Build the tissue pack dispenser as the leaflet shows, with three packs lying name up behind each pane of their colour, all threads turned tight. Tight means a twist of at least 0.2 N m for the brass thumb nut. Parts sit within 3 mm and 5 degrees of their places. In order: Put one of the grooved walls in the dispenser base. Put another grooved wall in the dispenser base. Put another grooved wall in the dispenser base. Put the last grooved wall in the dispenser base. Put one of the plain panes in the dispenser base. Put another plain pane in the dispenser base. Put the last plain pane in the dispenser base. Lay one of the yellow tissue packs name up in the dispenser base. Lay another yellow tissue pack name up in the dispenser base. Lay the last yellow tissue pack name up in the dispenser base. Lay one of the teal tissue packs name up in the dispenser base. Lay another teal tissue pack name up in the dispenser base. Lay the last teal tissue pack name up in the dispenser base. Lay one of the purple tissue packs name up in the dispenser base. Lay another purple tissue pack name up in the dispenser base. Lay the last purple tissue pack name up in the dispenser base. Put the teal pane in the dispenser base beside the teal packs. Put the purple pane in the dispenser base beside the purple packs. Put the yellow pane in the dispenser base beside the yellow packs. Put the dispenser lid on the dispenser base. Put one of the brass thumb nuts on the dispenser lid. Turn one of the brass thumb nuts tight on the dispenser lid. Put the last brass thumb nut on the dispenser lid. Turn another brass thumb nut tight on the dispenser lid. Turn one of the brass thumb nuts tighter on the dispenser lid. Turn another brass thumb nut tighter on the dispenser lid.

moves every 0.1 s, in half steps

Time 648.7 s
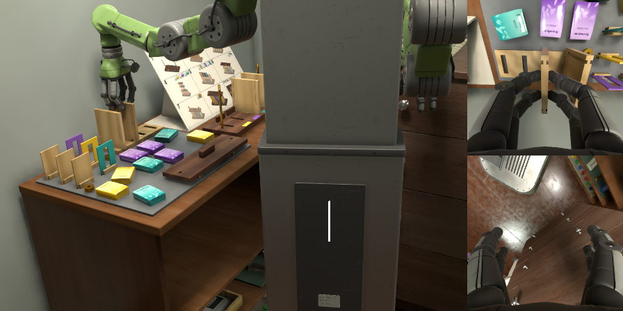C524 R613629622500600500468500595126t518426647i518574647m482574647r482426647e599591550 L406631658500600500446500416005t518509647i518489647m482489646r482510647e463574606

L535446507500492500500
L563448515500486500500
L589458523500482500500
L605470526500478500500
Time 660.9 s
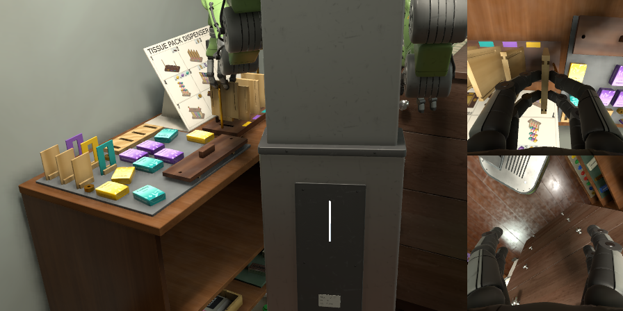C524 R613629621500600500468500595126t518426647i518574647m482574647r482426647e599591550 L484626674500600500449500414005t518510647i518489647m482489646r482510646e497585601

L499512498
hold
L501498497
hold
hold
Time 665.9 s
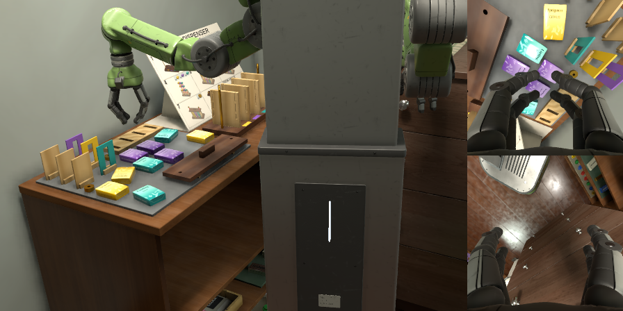C524 R613629621500600500468500595126t518426647i518574647m482574647r482426647e599591550 L418629618501600500400501507017t518517647i518484647m482484647r482516647e484579580

L421520421501540502500
L421520421501540502500
L421520421499538503500
L424518424499536503500
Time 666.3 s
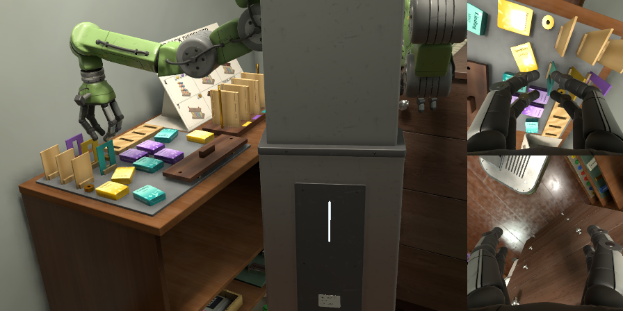C524 R613629621500600500468500595126t518426647i518574647m482574647r482426647e599591550 L404634604501600501405500532017t518517647i518484647m482484647r482516647e474577579

L430516432499534503500
L447514448499526503500
L468508467499516503500
L486502485498508501500
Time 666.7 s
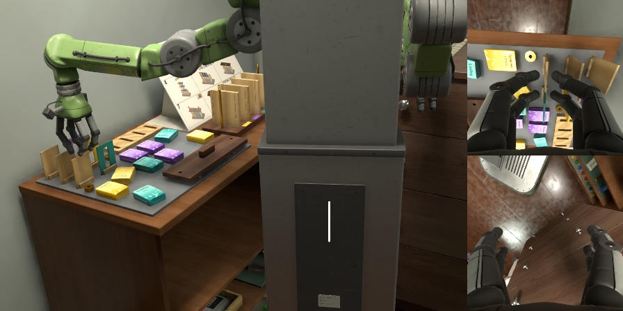C524 R613629621500600500468500595126t518426647i518574647m482574647r482426647e599591550 L391637591501600501414500552017t518517647i518484647m482484647r482516647e466576576

Le498466501
Le503468501
Le502480499
hold
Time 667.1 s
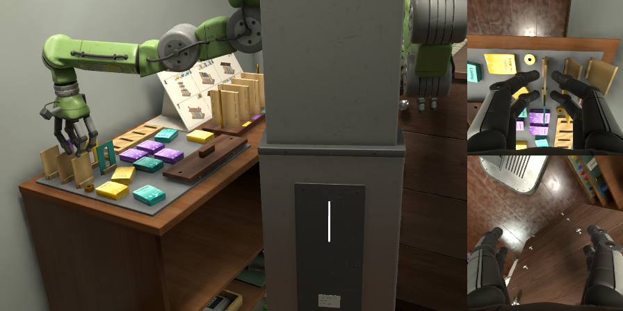C524 R613629621500600500468500595126t518426647i518574647m482574647r482426647e599591550 L389637590500600500416500554017t518517647i518484647m482484647r482516647e465572576

hold
hold
hold
hold
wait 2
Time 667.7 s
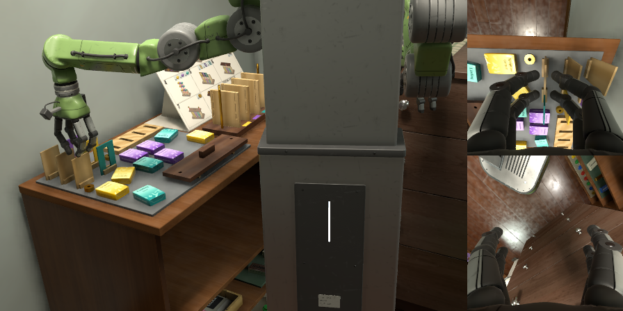C524 R613629621500600500468500595126t518426647i518574647m482574647r482426647e599591550 L389637590500600500415500553017t518517647i518484647m482484647r482516647e465572577

L502510499e502518499
L503522501501500502500e502522499
L504528500
L502522499
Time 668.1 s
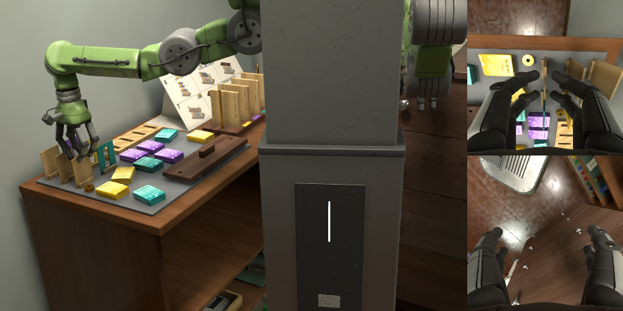C524 R613629621500600500468500595126t518426647i518574647m482574647r482426647e599591550 L390642590500600500415500553017t518517647i518484647m482484647r482516647e466575576

L502516499
L502504499
hold
hold
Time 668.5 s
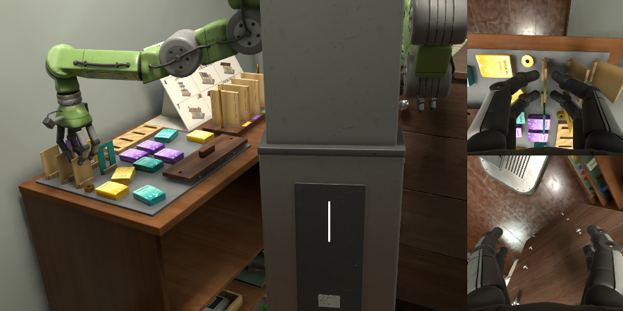C524 R613629621500600500468500595126t518426647i518574647m482574647r482426647e599591550 L390643590499600500415499553017t518517647i518484647m482484647r482516647e466576576

Lt500497500i500503500m500503500r500497500
Lt500495500i500505500m500505500r500495500
Lt500495500m500505500r500495500
Lt500495500i500505500m500505500r500495500
Lt500495500i500505500m500505500r500495500
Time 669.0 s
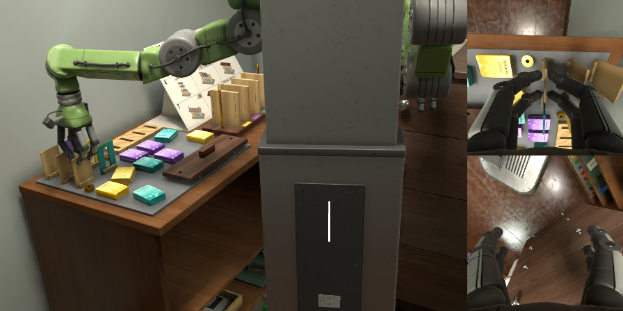C524 R613629621500600500468500595126t518426647i518574647m482574647r482426647e599591550 L390643590500600500415500553007t518511647i518488647m482489647r482512647e466576576

Lt500495500i500505500m500505500r500495500
Lt500495500i500505500m500505500r500494500
Lt500497498i500506497m500506497r500494497
Lt500490494i500517491m500516491r500484491
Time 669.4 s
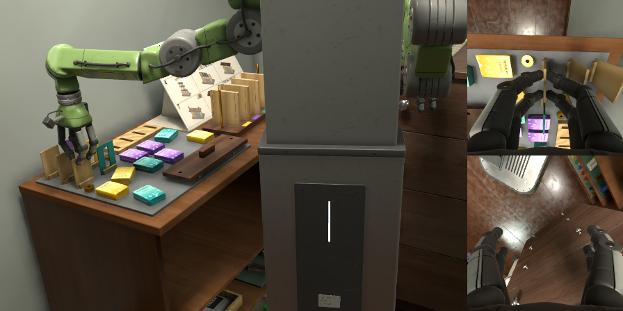C524 R613629621500600500468500595126t518426647i518574647m482574647r482426647e599591550 L390643590499600500415499553001t518508647i518491647m482491647r482508648e466576577

Lt500483489i500526484m500526484r500475484
L502496499t500480489i500527484m500528483r500472483
L502482499t500481490m500527484r500473484
L504468500
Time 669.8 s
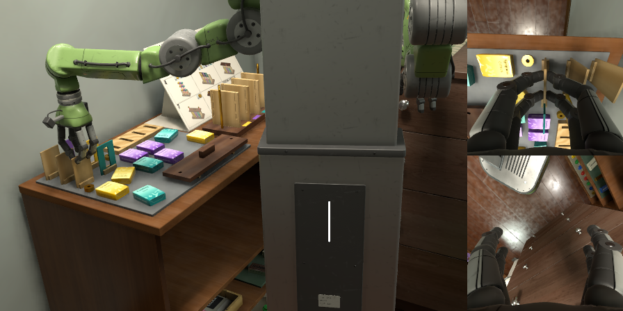C524 R613629621500600500468500595126t518426647i518574647m482574647r482426647e599591550 L390643590500600500415500553000t518507646i518493646m482493646r482507646e466575576

L517456507500506500500
L536456518500514500500
L561462537500522500500
L581472551500528500500
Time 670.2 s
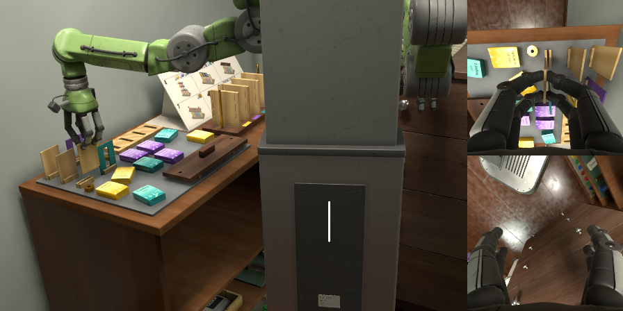C524 R613629621500600500468500595126t518426647i518574647m482574647r482426647e599591550 L396634594499600500421499561000t518507646i518493646m482493646r482507646e472574577

L590482565499526498500
L591486571501522497500
L587488575501516497500e551512504
L583488577e540516505
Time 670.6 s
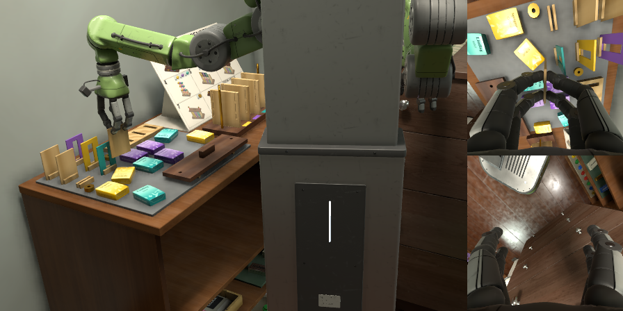C524 R613629621500600500468500595126t518426647i518574647m482574647r482426647e599591550 L415630609499600500431499573000t518507646i518493646m482493646r482507646e485575578

L579486582e530516507
L574484586502496499500
L571482590502490499500
L568480591501486497500
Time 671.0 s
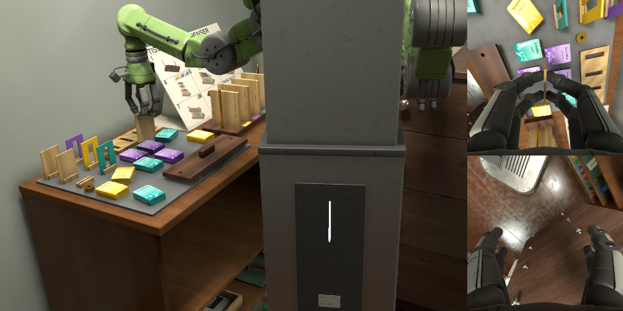C524 R613629621500600500468500595126t518426647i518574647m482574647r482426647e599592550 L430627627499600500430499571000t518507646i518493646m482493646r482507646e490577579

L564478593501482497500
L564476593502480499500
L562474594502480499500
L562474592502482499500e493484548
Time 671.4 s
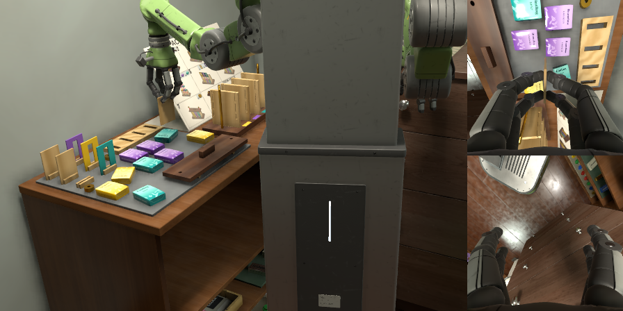C524 R613629622500600500468500595126t518426647i518574647m482574647r482426647e599592550 L444623647499600500421499561000t518507646i518493646m482493646r482507646e490576587

L562472592502482499500
L562472592502482499500
L563472591502484499500
L565470590502486499500
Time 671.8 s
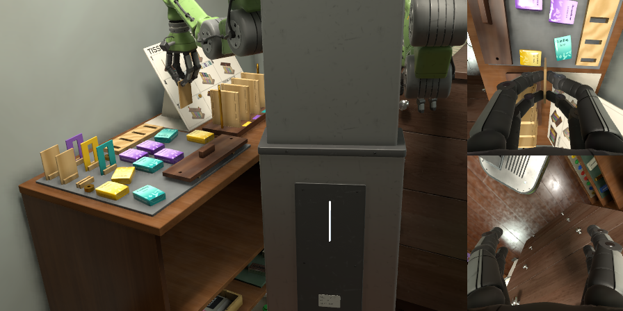C524 R613629622500600500468500595126t518426647i518574647m482574647r482426647e599591550 L455618664499600500415499552000t518507646i518493646m482493646r482507646e489573599

L566470588502488499500
L568470587502492499500
L567470585502496499500
L569470584502498499500
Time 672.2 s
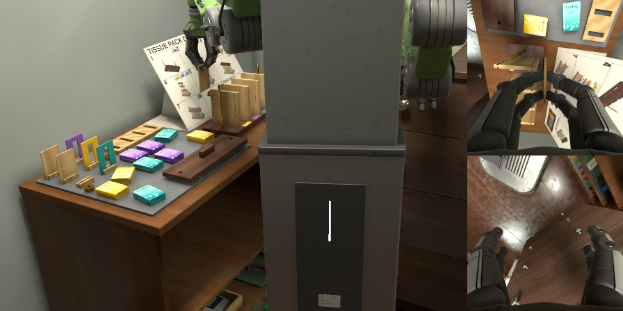C524 R613629622500600500468500595126t518426647i518574647m482574647r482426647e599591550 L470611686499600499411500545000t518507646i518493646m482493646r482507646e490568614

L571472585
L573472584502502499500
L572474582503506501500
L572478578503508501500
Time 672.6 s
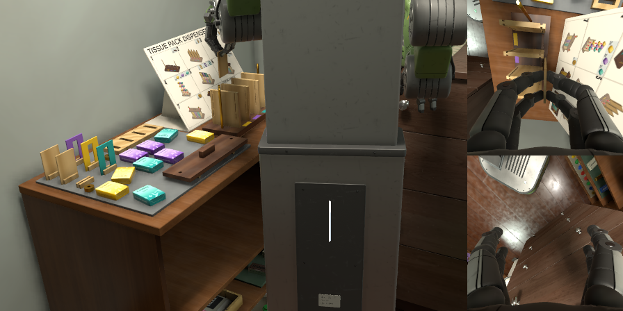C524 R613629622500600500468500595126t518426647i518574647m482574647r482426647e599591550 L483607702500600499411500545000t518507646i518493646m482493646r482507646e495560630

L562488567502508499500
L548500552504506498500
L528514529
L509520509
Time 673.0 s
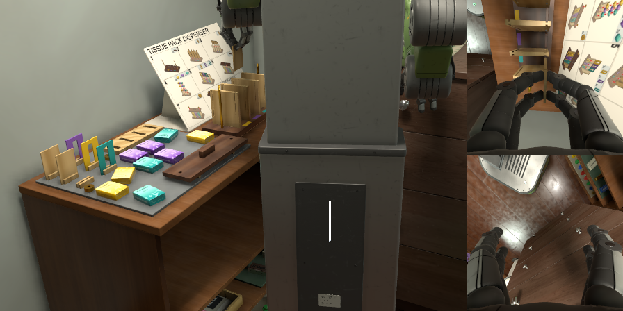C524 R613629622500600500468500595126t518426647i518574647m482574647r482426647e599591550 L496606716499600500413500550000t518507646i518493646m482493646r482507646e500555639

L499516498
hold
hold
hold
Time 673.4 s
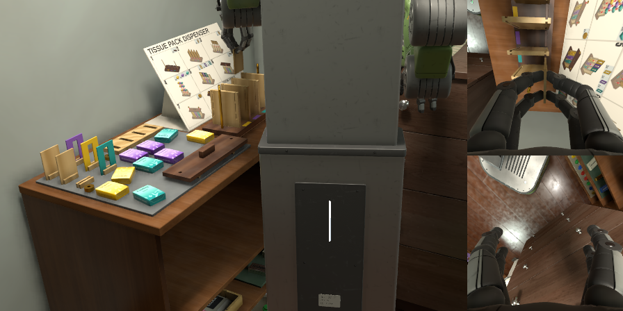C524 R613629621500600500468500595126t518426647i518574647m482574647r482426647e599591550 L496608716500600501413499550000t518507646i518493646m482493646r482507646e499557639

hold
hold
L498498496
hold
hold
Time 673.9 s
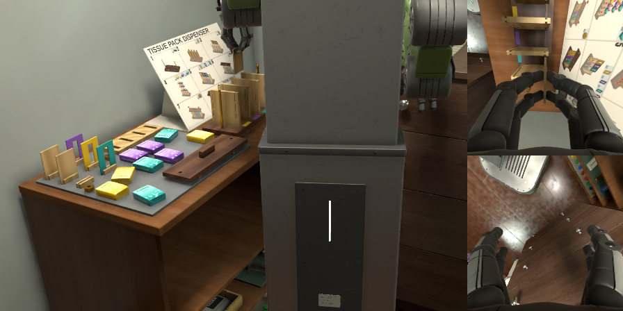C524 R613629622500600500468500595126t518426647i518574647m482574647r482426647e599591550 L496608716500600501413499550000t518507646i518493646m482493646r482507646e499557639

hold
L499502494500502500500
L497504490499502498500
L497506490
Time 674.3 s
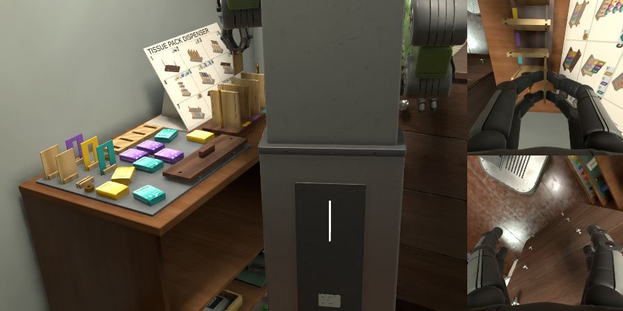C524 R613629622500600500468500595126t518426647i518574647m482574647r482426647e599591550 L496609715500600500414500550000t518507646i518493646m482493646r482507646e499558638

L499506494
L501506497
L502508499
L502508499
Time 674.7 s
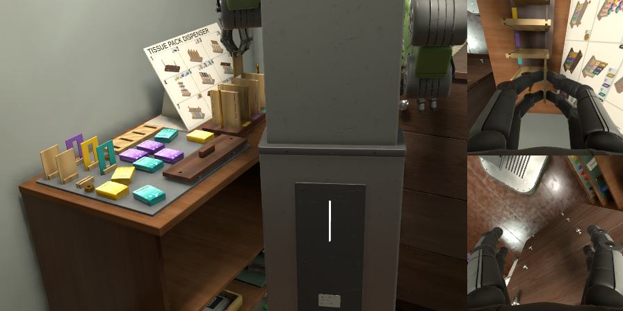C524 R613629621500600500468500595126t518426647i518574647m482574647r482426647e599591550 L495611715501600500414500550000t518507646i518493646m482493646r482507646e499559638

L501510497
hold
hold
hold
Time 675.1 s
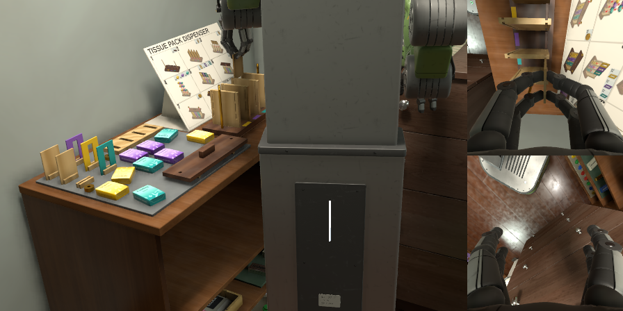C524 R613629622500600500468500595126t518426647i518574647m482574647r482426647e599591550 L495612715501600500414500550000t518507646i518493646m482493646r482507646e499559638

L500510496
L501526497
L501548497
L499562498
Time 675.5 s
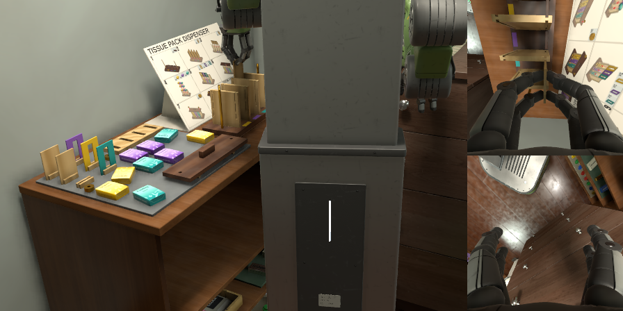C524 R613629621500600500468500595126t518426647i518574647m482574647r482426647e599591550 L495620715501600500414501551000t518507646i518493646m482493646r482507646e499562638

L499570498
L499564498
L500546496
L501526497
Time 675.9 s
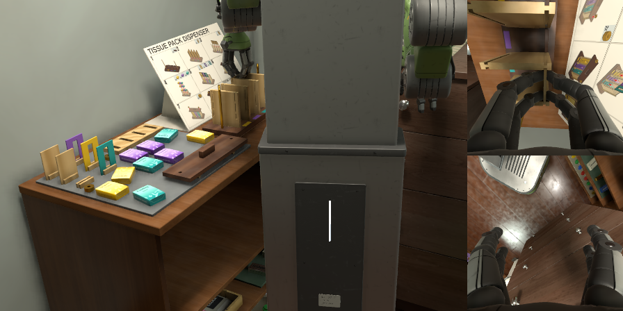C524 R613629622500600500468500595126t518426647i518574647m482574647r482426647e599591550 L495632715501600500414501551000t518507646i518493646m482493646r482507646e499566637

L501512497
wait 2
Lt500486493i500521489m500521489r500480490
Lt500495498i500507497m500507497r500493497
Lt500501500i500499500m500499500r500501500
Lt500501500i500499500m500499500r500501500
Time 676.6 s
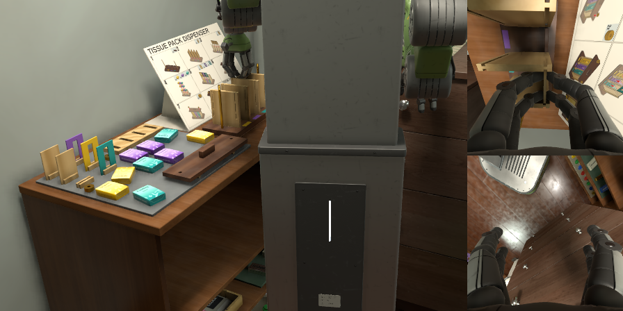C524 R613629621500600500468500595126t518426647i518574647m482574647r482426647e599591550 L495633715500600500414500550001t518508646i518491646m482491646r482508646e499567637

Lt500502500i500499500m500499500r500501500
Lt500502500i500498500m500498500r500502500
Lt500506500i500495500m500494500r500506500
Lt500507500i500494500m500493500r500507500
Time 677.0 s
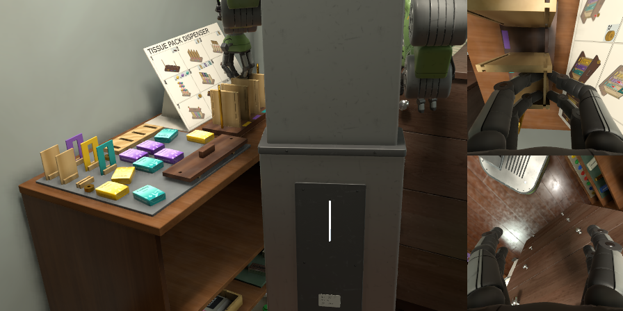C524 R613629622500600500468500595126t518426647i518574647m482574647r482426647e599591550 L495633715501600500414500550009t518512646i518488646m482488646r482512646e499567637

Lt500505500
hold
L501494497
L501482497i500499500
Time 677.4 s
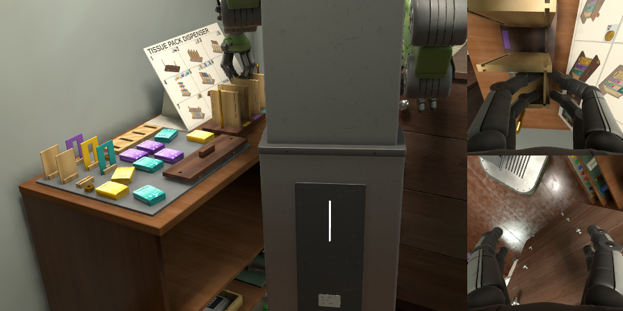C524 R613629622500600500468500595126t518426647i518574647m482574647r482426647e599591550 L495633715501600500414500550016t518516646i518484646m482484646r482516646e499567637

L498466496
L488456486
L473454469
L449464447
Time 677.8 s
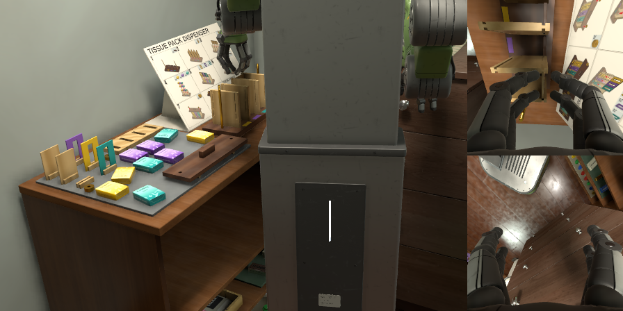C524 R613629622500600499468500595126t518426647i518574647m482574647r482426647e599591550 L493625712500600501414500550016t518516646i518484646m482483646r482516646e498567634

Re501502502 L429476428e472518444
L419490418
L416498417
L415504415498502501500
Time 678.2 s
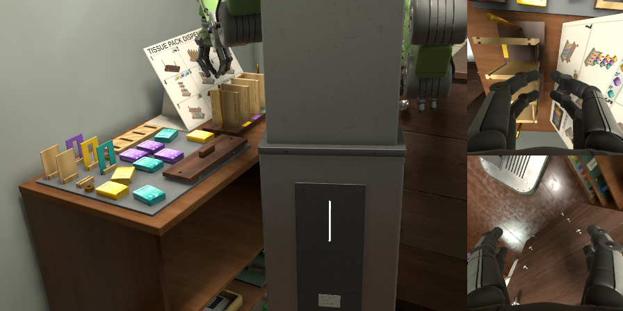C524 R613629621500600500468500595126t518426647i518574647m482574647r482426647e599591550 L475622694501600501414500551016t518516646i518484646m482483646r482516646e492572621

L415504415
L416506417
L416508417
L415508415
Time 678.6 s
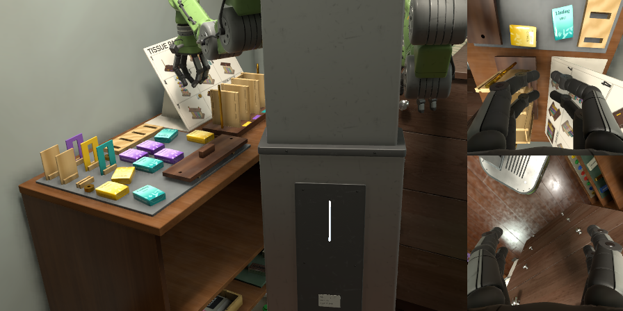C524 R613629622500600500468500595126t518426647i518574647m482574647r482426647e599591550 L457624677501600501414500551016t518516646i518484646m482483646r482516646e487576608

L415508415
L415506415498502501500
L416506417
L416508417
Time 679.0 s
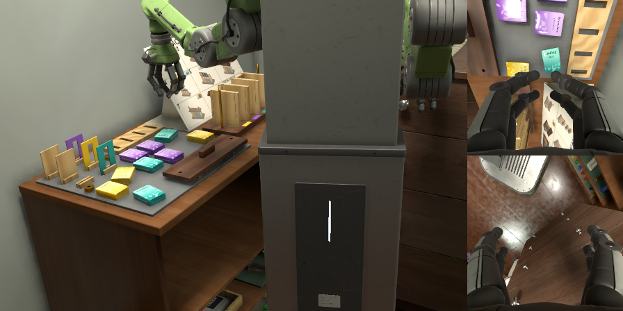C524 R613629621500600500468500595126t518426647i518574647m482574647r482426647e599591550 L440625660501600501415500552016t518516646i518484646m482483646r482516646e483578599

L416508417
L416508417
L419510418
L419512418499502503500
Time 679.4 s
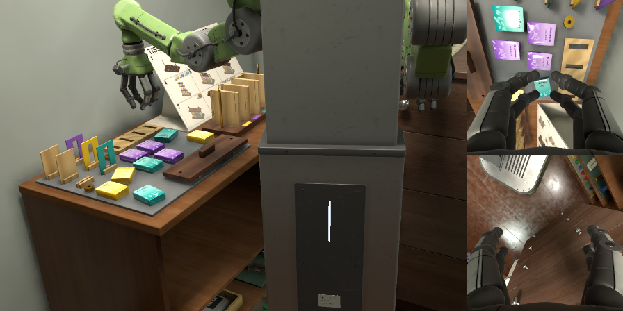C524 R613629622500600500468500595126t518426647i518574647m482574647r482426647e599592550 L422627642501600501415500552016t518516646i518484646m482483646r482516646e479578592

L419512418
L419512418
L419514418
L417516418
